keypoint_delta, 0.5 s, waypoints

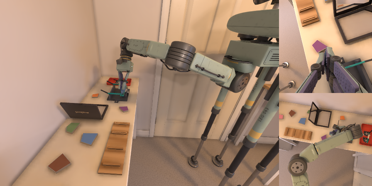R -88 324 652, -10 86 -51, -93 10 35, 1. Base. Camera 440, 2 48 87, 100 -3 0

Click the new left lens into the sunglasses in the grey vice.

R482508577528486482535484469 B500499500
